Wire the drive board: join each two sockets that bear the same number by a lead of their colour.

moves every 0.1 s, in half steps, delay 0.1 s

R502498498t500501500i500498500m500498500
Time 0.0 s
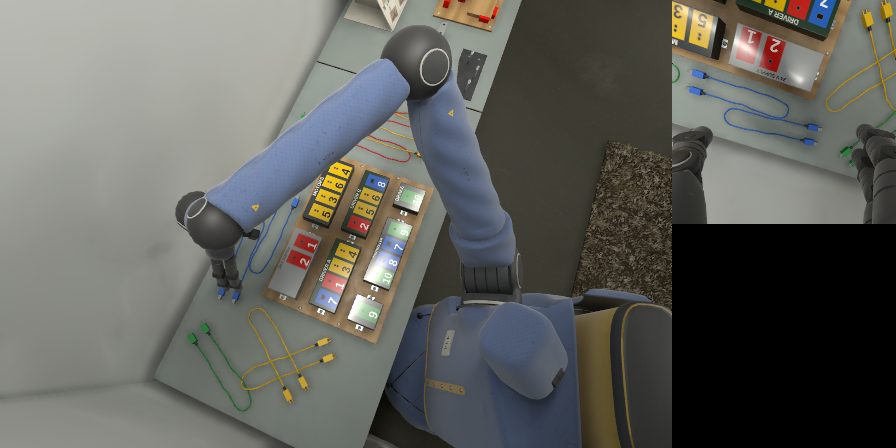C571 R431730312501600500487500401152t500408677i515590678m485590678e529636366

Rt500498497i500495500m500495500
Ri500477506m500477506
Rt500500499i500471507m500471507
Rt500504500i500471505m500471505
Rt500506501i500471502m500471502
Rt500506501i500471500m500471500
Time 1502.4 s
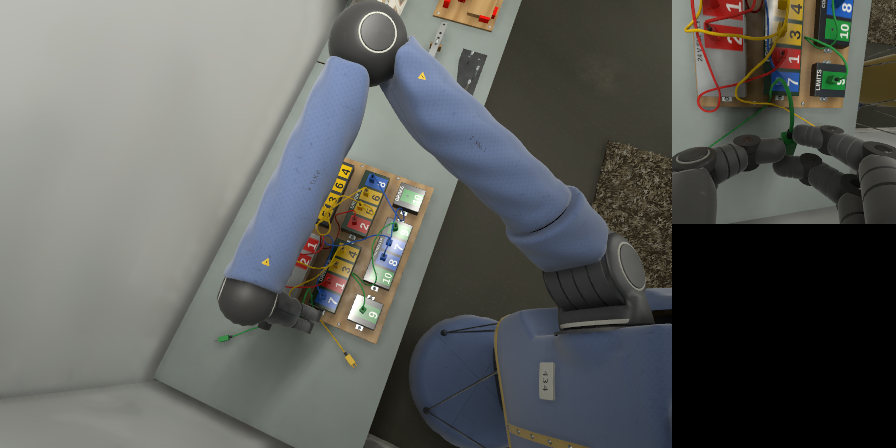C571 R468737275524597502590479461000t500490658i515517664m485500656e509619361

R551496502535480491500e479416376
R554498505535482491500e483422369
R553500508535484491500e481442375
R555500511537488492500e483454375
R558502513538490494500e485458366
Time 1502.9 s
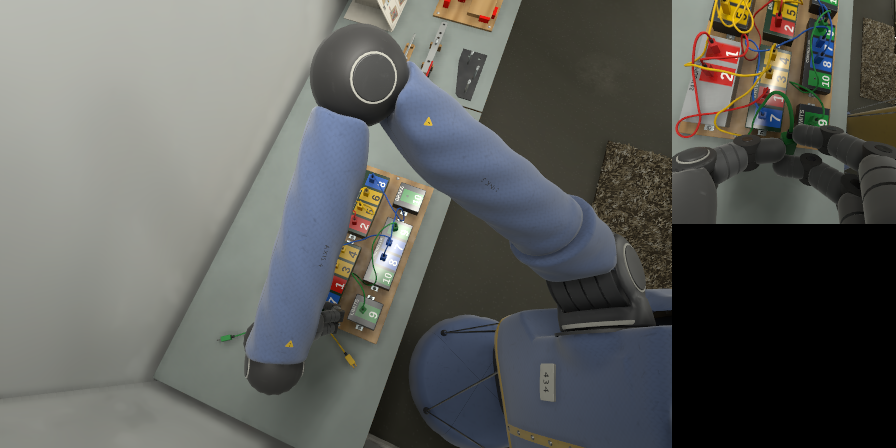C571 R481737278528590535594483470000t500490658i515517664m485500656e505599331

R560504514538496494500e482474373
R562504514538500494500e484482371
R567508519540500494500e485488364
R570510524540500494500e479506376
R578514531538502494500e469528400
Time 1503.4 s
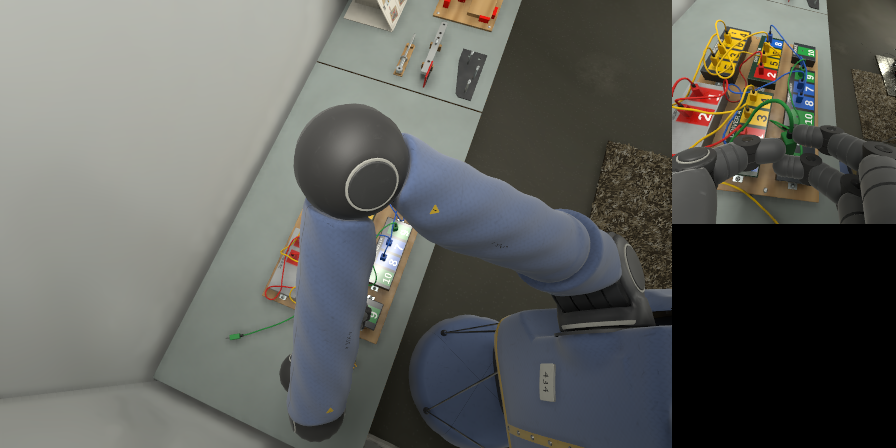C571 R497738284529572563594489469000t500490658i515517664m485500656e503591298

R581518537534502495500e469538419
R584526540524502495500e484524430
R582532540514502497500e486520462
R572542541e474534501
R559556541e460554524
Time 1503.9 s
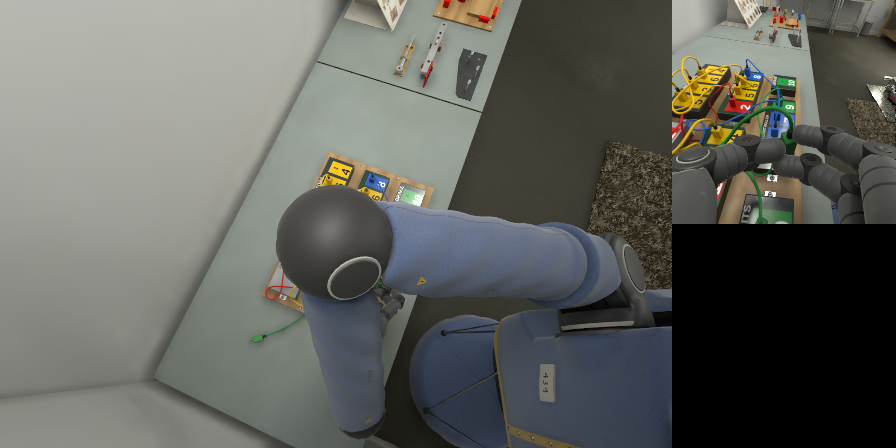C571 R517745295532555577594494466000t500490658i515517664m485500656e498596278

R540572535e452570524
R523574522e448584527
R508564511e453582528
R503548505e466564523
R500524502t500515490i500478488m500493496e482534514
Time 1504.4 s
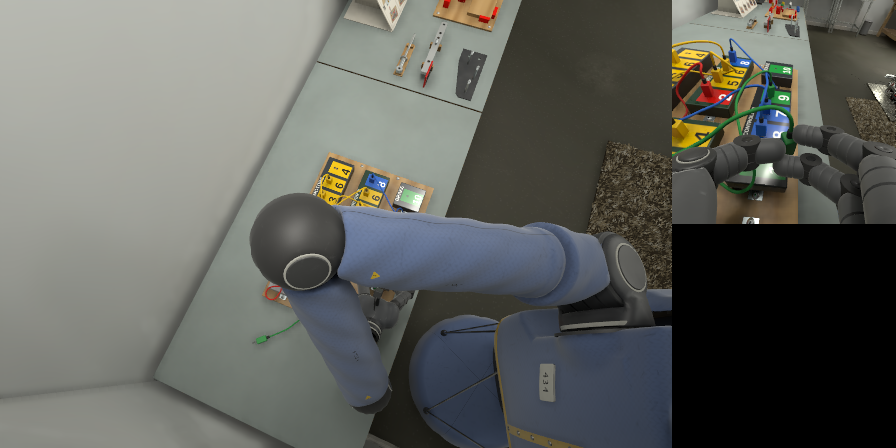C571 R524762302532555577593494465000t500490658i515517664m485500656e486614283

Rt500513492i500480489m500495497
Rt500509494i500483491m500498499
Rt500508495i500484492m500499500
hold
R502498498t500508495i500485492
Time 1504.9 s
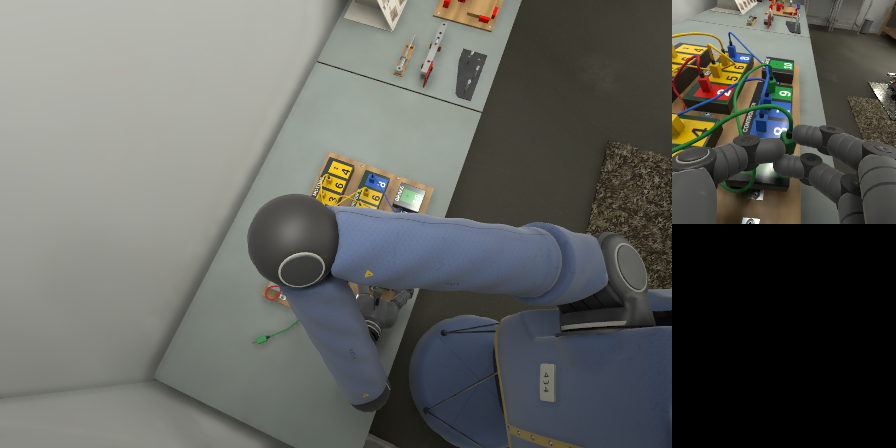C571 R524764303532555577594494465000t500489658i515517664m485501657e484618285

hold
R501498496
hold
hold
hold
R496506503506506499500e486530511
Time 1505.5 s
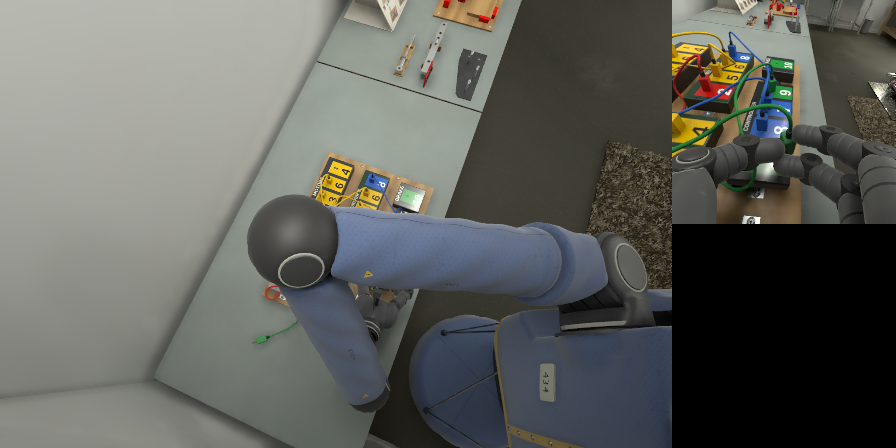C571 R524765302532555577594494465000t500489659i515517664m485501657e484618284

R487516505510510498500e476554521
R481516508507508496500t500509494i500484491e479552525
R479508508504504499500t500508495i500485492e488530521
R481502508e493516518
R483498508e497512515
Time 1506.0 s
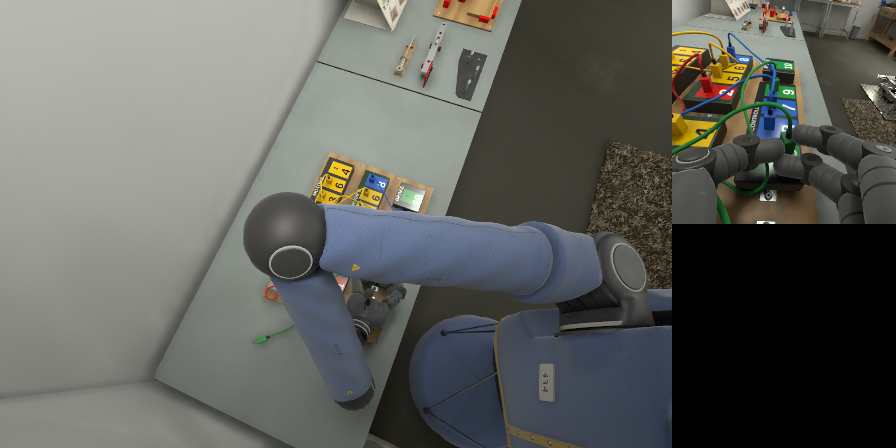C571 R520768304537551577591494460000t500489659i515517664m485501657e480627289

R481498506e498510511
R480498504e498508511
R490498500500498500500e497506507
hold
hold
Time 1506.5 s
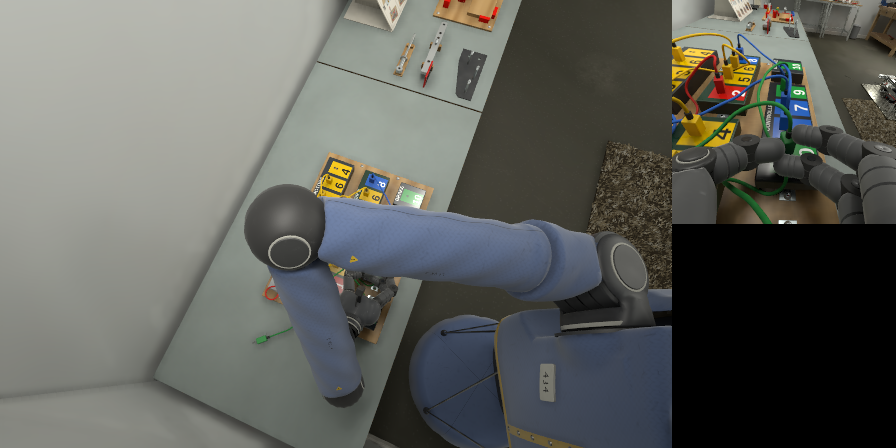C571 R515768305537551577591494460000t500489659i515517664m485501657e480628292

R502496498
hold
R502498498502502500500
R502500498
R502500498
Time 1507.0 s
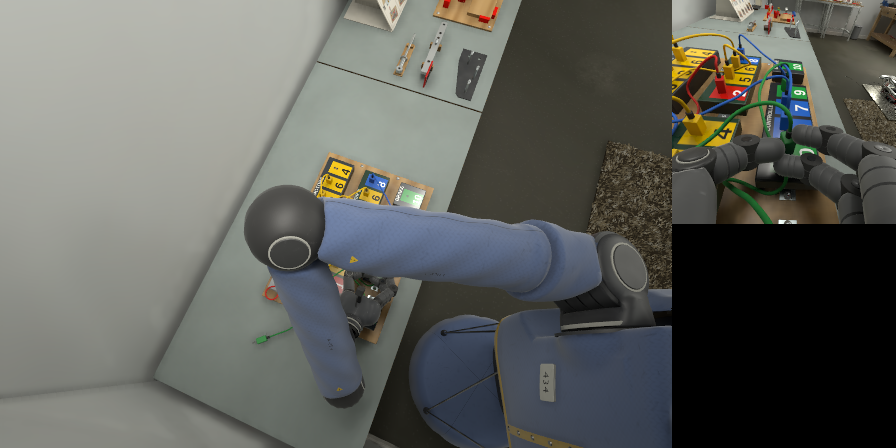C571 R515768305537551578591494460000t500489659i515517664m485501657e480628292

R502500500
R504502499
R504502499500502500500
hold
R502500500t500509494i500484492m500498499
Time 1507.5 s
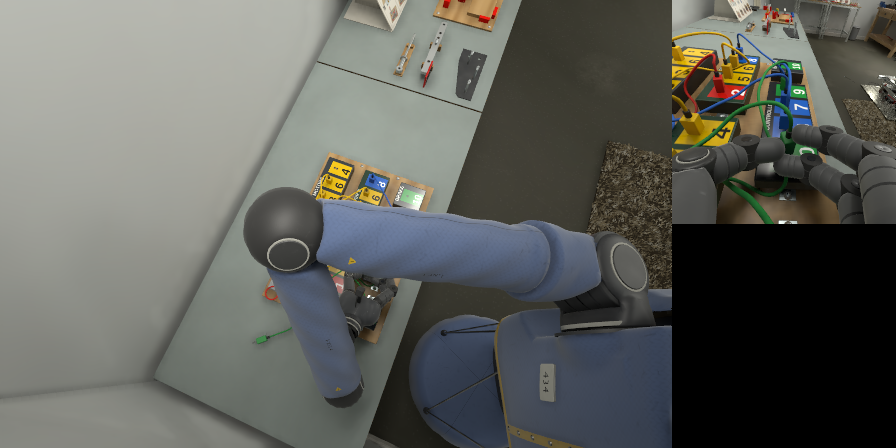C571 R515769305538550578591494459000t500489659i515517664m485501657e479629292

Rt500511493i500483491m500496498
Rt500513492i500481490m500495497
Rt500511493i500483490m500496498
Rt500509495i500485492m500499499
hold
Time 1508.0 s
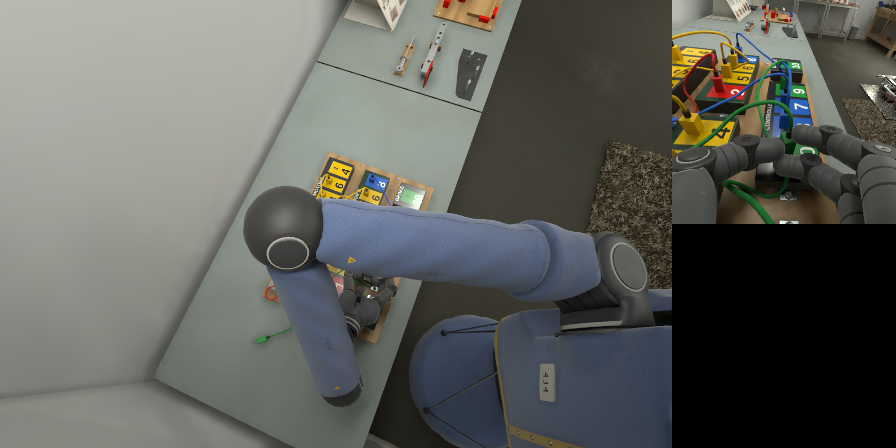C571 R515769306538551577591494459000t500489659i515517664m485500657e479630292

R504500497
R504502497
R502502498t500510494i500484491m500498499
R502502500t500511493i500482490m500496498
Rt500513491i500481489m500495497
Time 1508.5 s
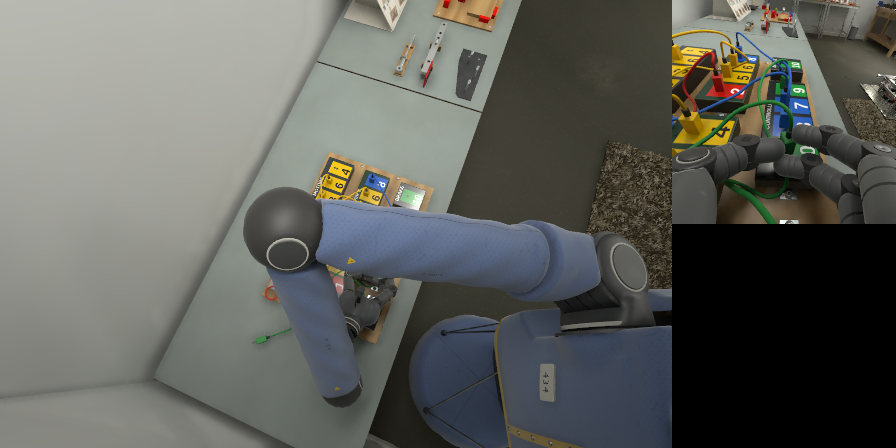C571 R515769305538551577591494459000t500489659i515517664m485501657e479630292

Rt500515490i500479488m500493496
Rt500516489i500478487m500492495
Rt500518488i500476486m500491495
hold
R504502497
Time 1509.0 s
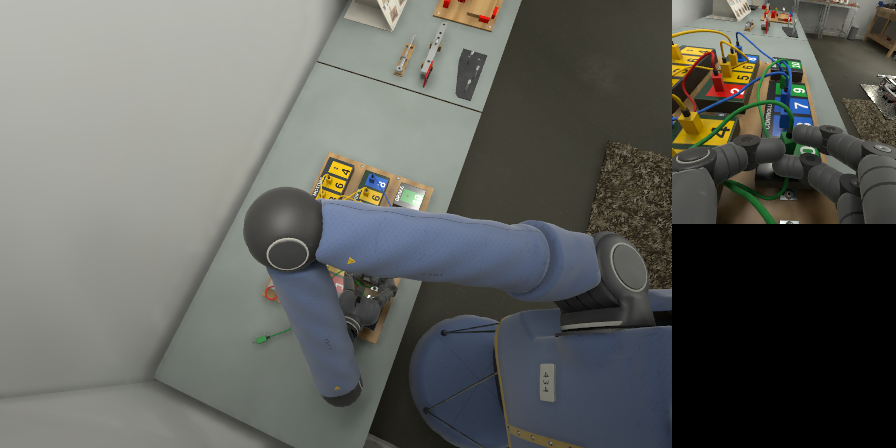C571 R515769306538550577591494459000t500490658i515517664m485499657e479630292

R504504497m500492494
R502504498
R502504500
hold
R504500497
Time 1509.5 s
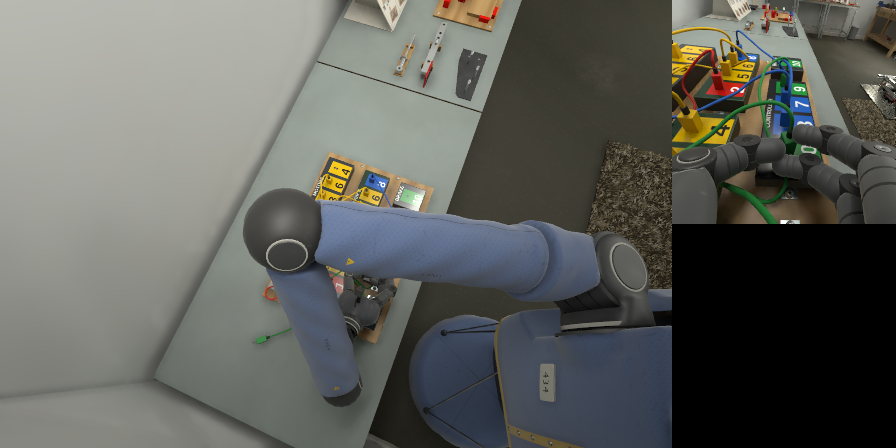C571 R515770306538550577591494459000t500490658i515517664m485499657e479631292

R504500497
hold
hold
hold
hold
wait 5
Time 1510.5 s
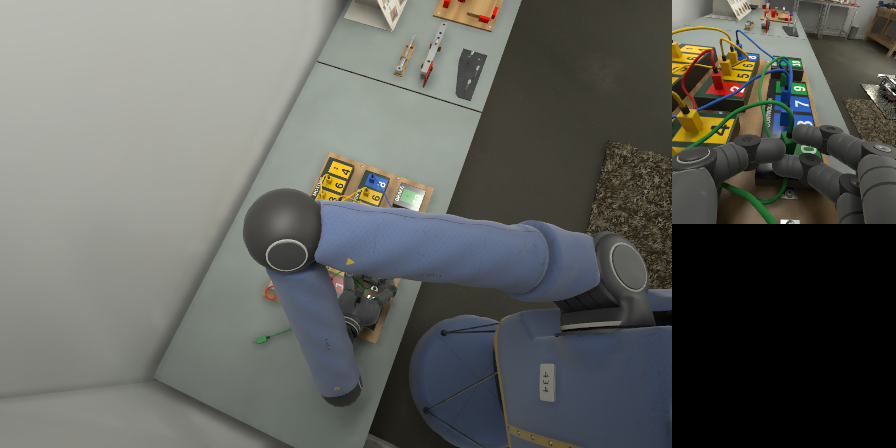C571 R515770306538551577591494459000t500490658i515517664m485499657e478631292

hold
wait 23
Re497510507
R504502497
R504504499
hold
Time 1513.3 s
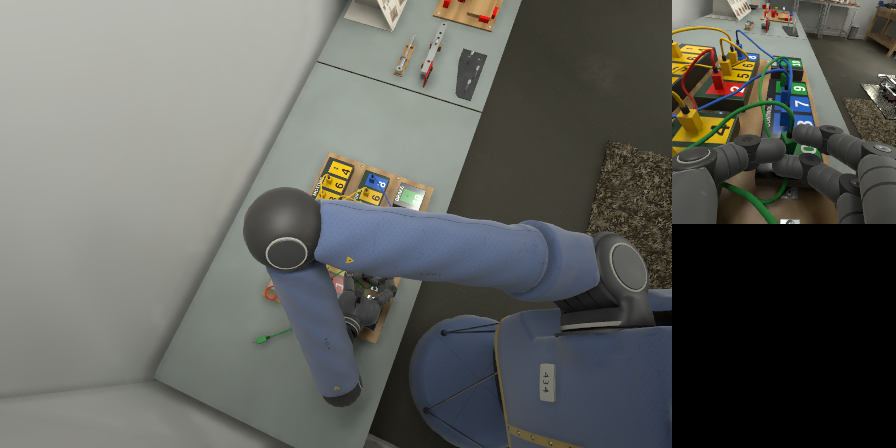C571 R515771306538551577591495459000t500490658i515517664m485499657e478632293

R504504497
hold
hold
hold
hold
hold
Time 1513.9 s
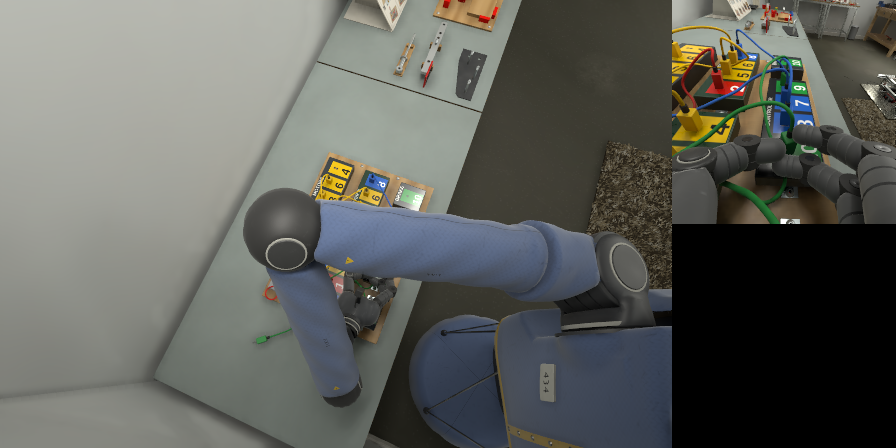C571 R515771305538550577591495459000t500490658i515517664m485499657e478632293

R504502499496502499500
R502502500492504500500
R502502500489504498500
R502502498489504498500
R501502496491506498500
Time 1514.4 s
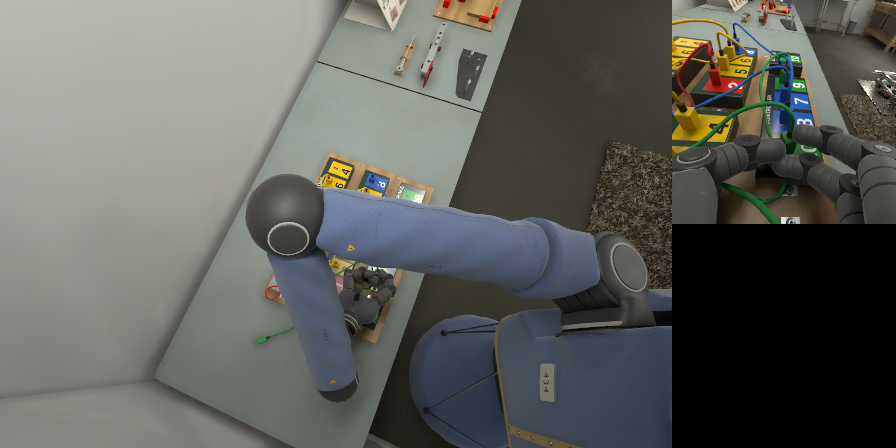C571 R515771306540554574590491457000t500490658i515517664m485499657e479630297

R503502495491506498500
R504502497489506498500
R502502498489504498500
hold
hold
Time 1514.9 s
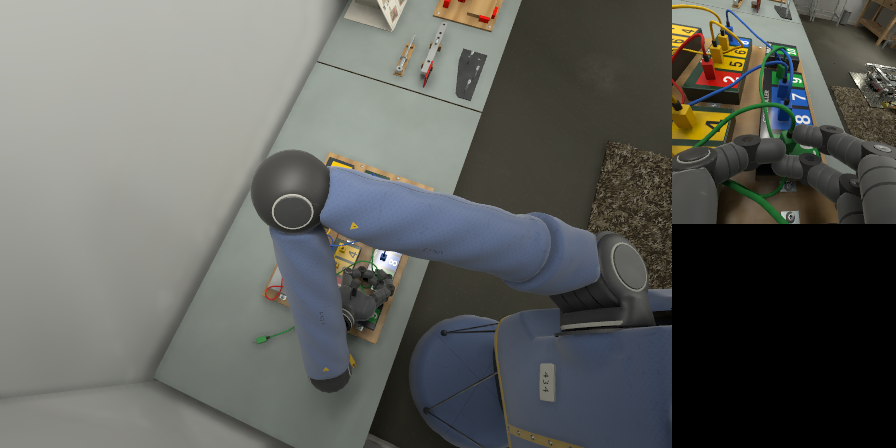C571 R515771305544559568588486454000t500490658i515517664m485499657e481628306

hold
R503504495
R504506497
R504508497
hold
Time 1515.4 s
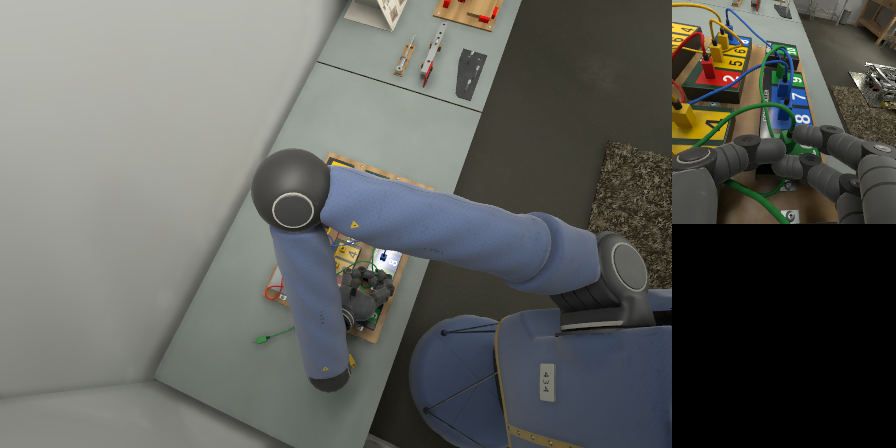C571 R515771305544558568588486454000t500490658i515517664m485499657e481628306

R504508497
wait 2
R504508499
R504510499
R504512499
R504510497
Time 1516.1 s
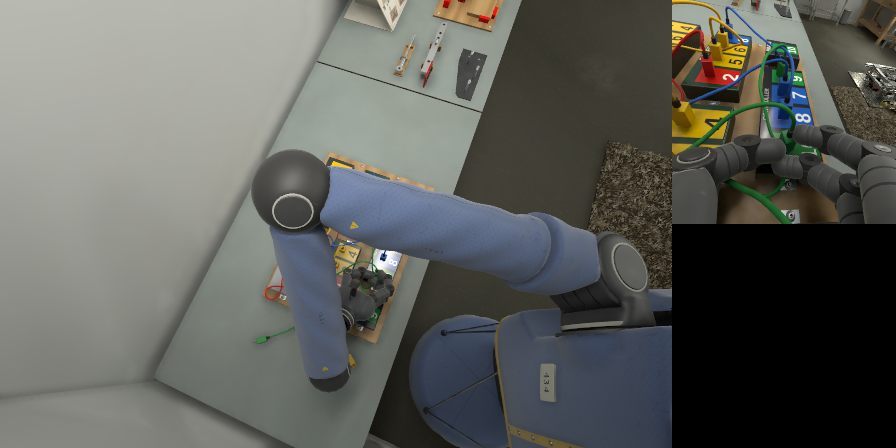C571 R515772305545559568588486454000t500490658i515517664m485499657e481629306

hold
R504506497498500500500
hold
hold
hold
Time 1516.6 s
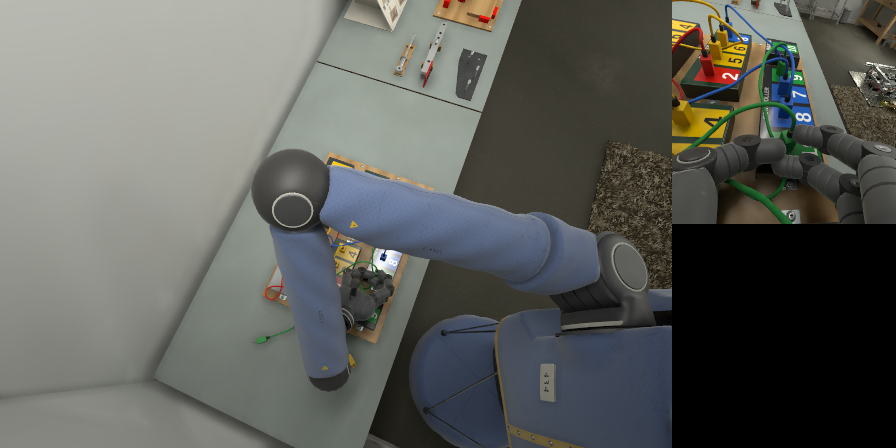C571 R515772305545559567588486454000t500490658i515517664m485499657e481629307

R504508497
R504510497
R504512497
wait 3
R504508497
R504506497
R504504497
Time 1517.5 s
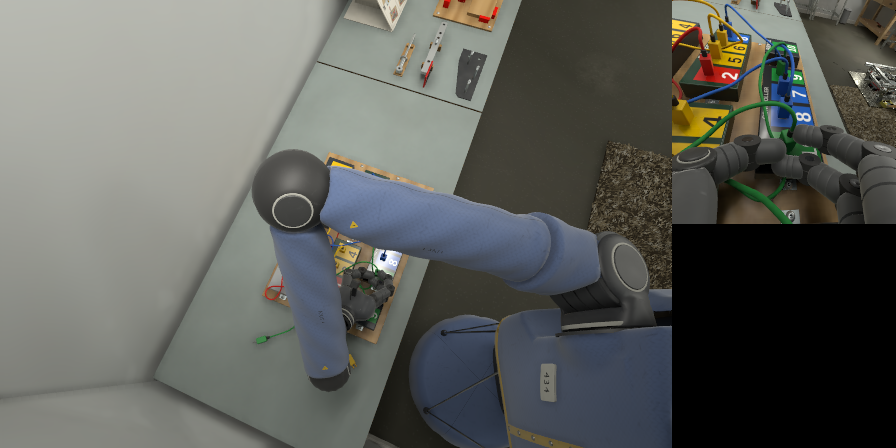C571 R515772305545559567588486454000t500490657i515518664m485499656e481629307

R504502497
R504498497
R504496497
R504494497
R504492497
hold
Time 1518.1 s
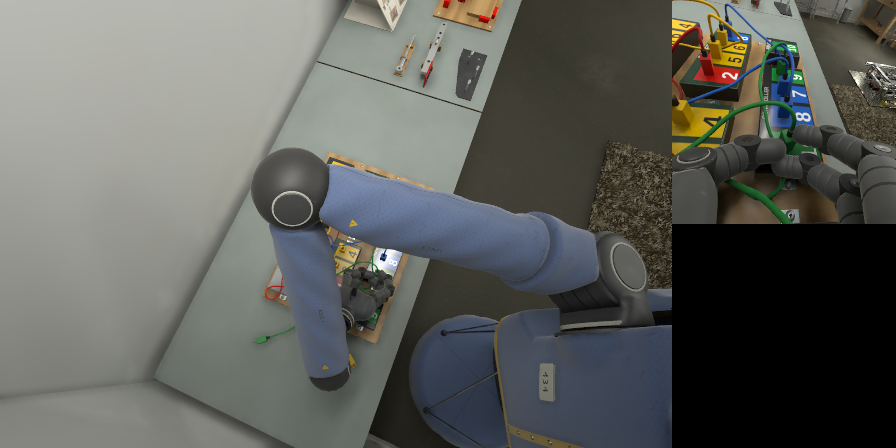C571 R515772305544559567588486454000t500491658i515517665m485499656e481629307

hold
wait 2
R504498497
R504500497
R504502497
R504504499
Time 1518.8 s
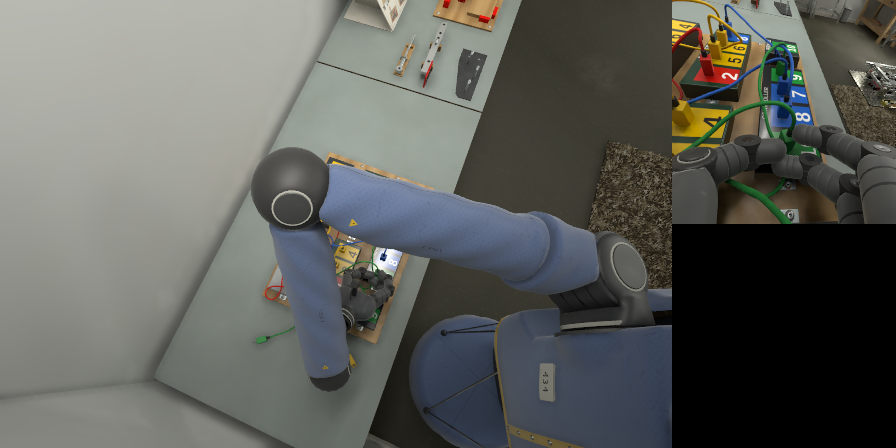C571 R515772305544559567588486454000t500491658i515517665m485499656e481629307

hold
hold
R504502499
R504500499
R504498499
hold
R504496497
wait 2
Rt500514490i500478486m500495496
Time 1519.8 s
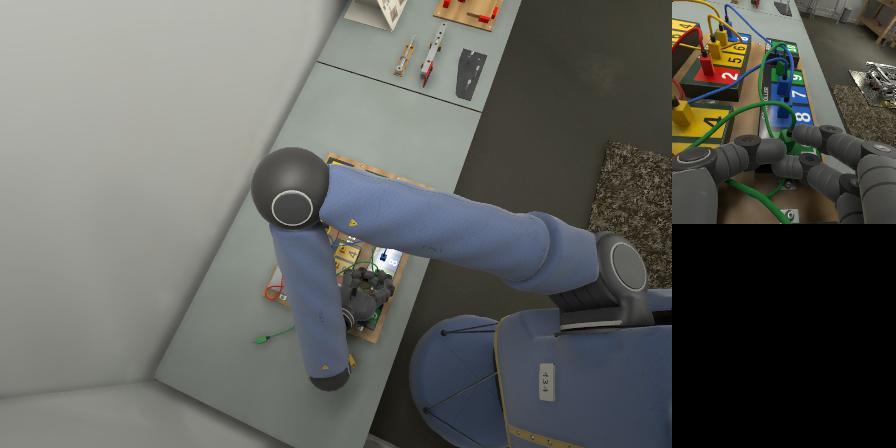C571 R515772305544559567588486454000t500491658i515517665m485499656e481629307

Rt500503496i500489491m500507500
Rt500488502i500502494m500520503
Rt500484501i500507495m500520503
Rt500483502i500509496m500524504
Rt500491500m500519503
Rt500497500i500503500m500516502
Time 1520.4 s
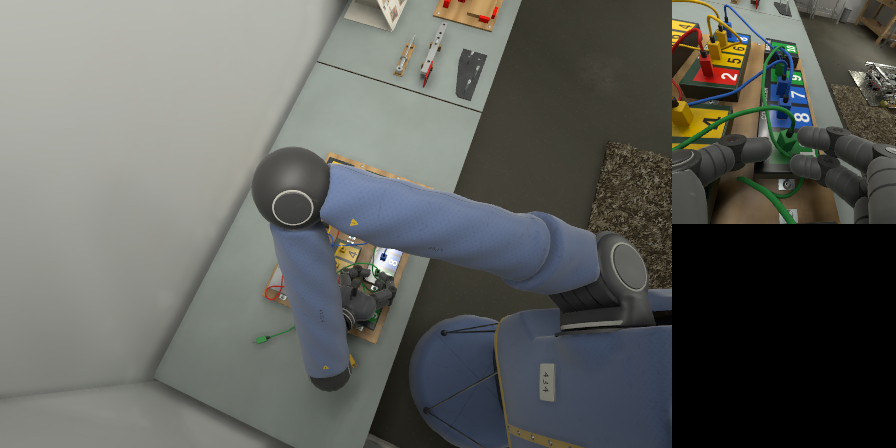C571 R515772305545559567588486454024t500475659i515523659m485520659e481629307

Ri500500501m500511502
Rt500501500
hold
Rm500502501
Rm500500501
Rm500499501
Rm500498501
R502498500m500497501
Rm500496501
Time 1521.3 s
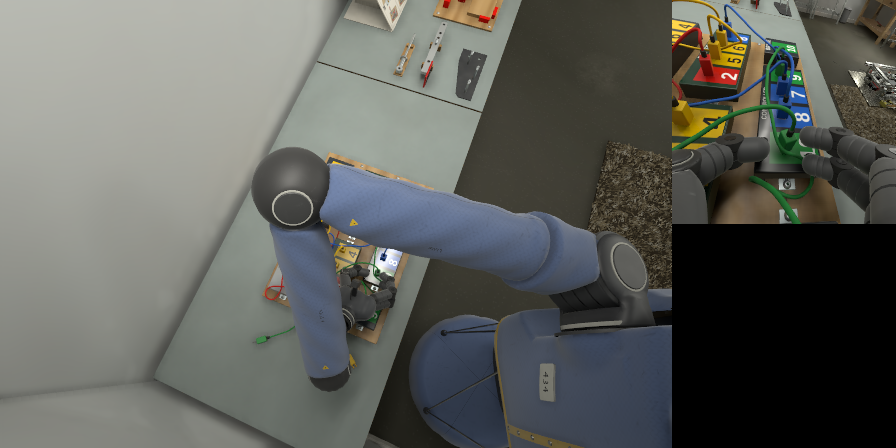C571 R515772305545559567588486454030t500475658i515524660m485529660e481629307

Rm500496501
R502498500m500496500
hold
R504498499
hold
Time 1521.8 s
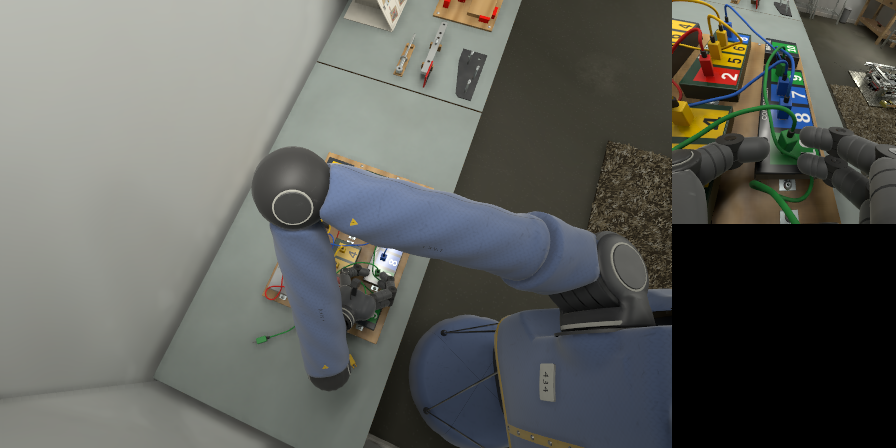C571 R515772305545559567588486454027t500475658i515524660m485524661e481629307

Rm500499499
R502496498e501498494
R502492487e503482473
R501484477e505474462
R500468469e510462459
R502456469m500501500e514458471
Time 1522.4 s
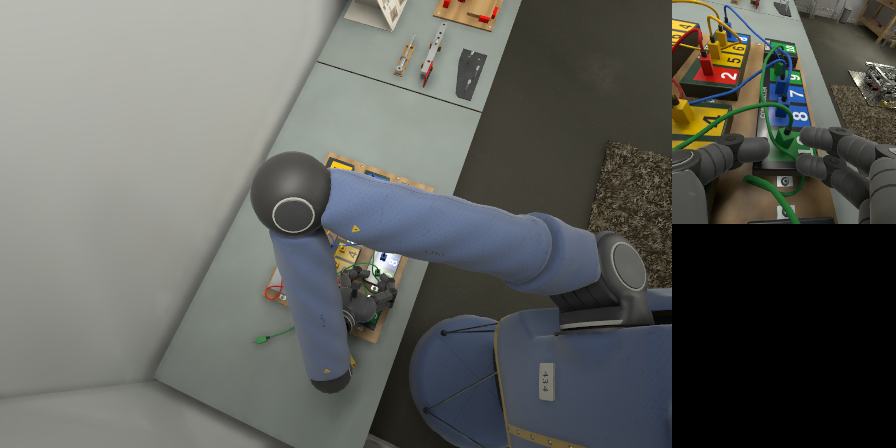C571 R515771303544559567588486454026t500475658i515524660m485523660e482625303

R505448473e519456482
R506444478e521458494
R506444480e523456493
R506442480e529442474
R506446480e534434456
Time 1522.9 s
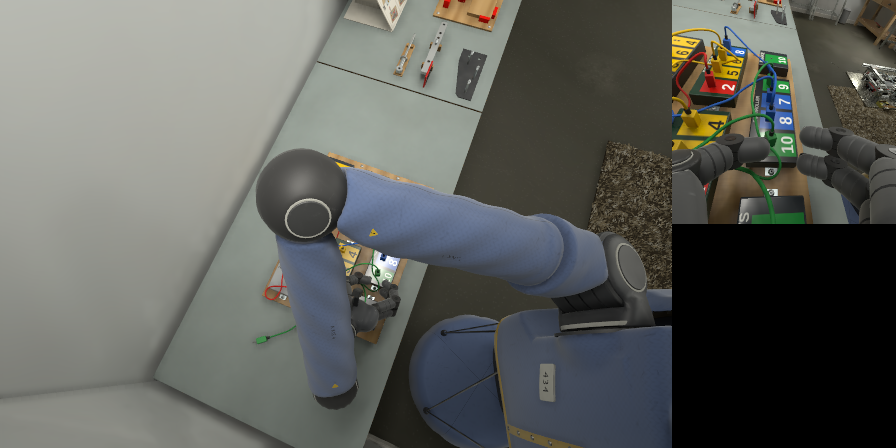C571 R516758297544559567588486455027t500475658i515524660m485524660e487613298

R507450482e532444465
R506470489e516474487
Re504494497
R500498500
hold
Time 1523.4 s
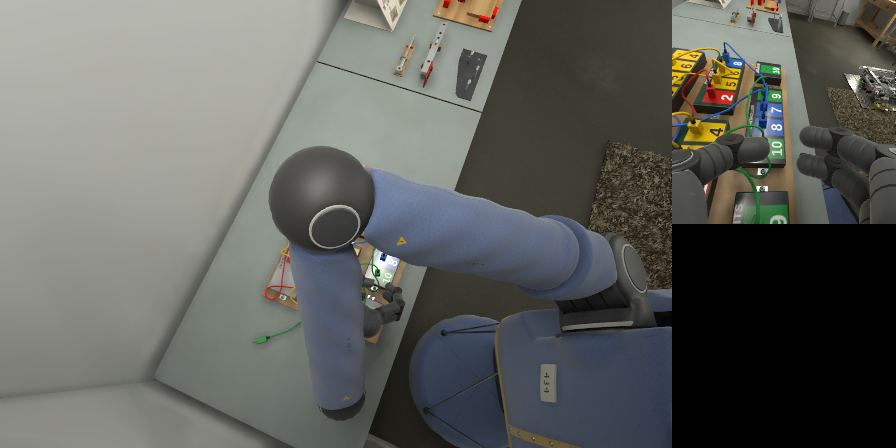C571 R517749294544559567588486454027t500475658i515524660m485524660e494602292

hold
hold
hold
R503496495
hold
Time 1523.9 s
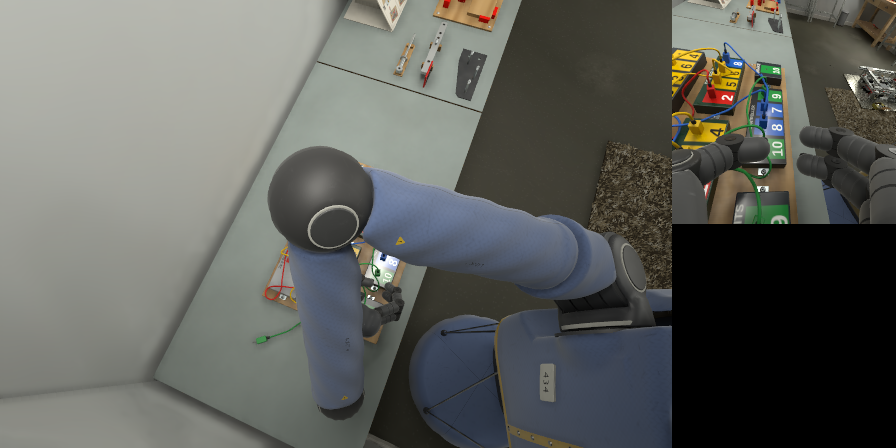C571 R517749294545559567588486454027t500475658i515524660m485524660e494602292

hold
hold
R497482484494496501500
R488466472487490505500
R485460466479484506500
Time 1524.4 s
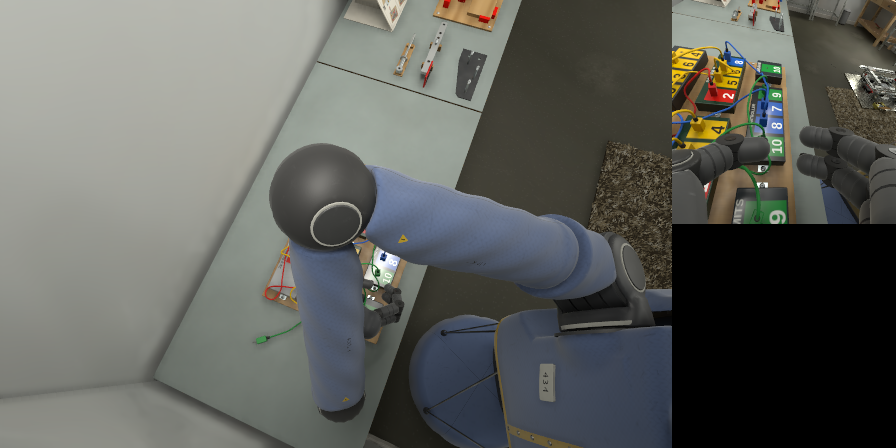C571 R516747292543561566589485456027t500475658i515524660m485524660e495601292

R487464466473480508500
R485472468471478506500
R486478470471478506500
R486482470470478504500e539470559
R486484470470480504500e536478564
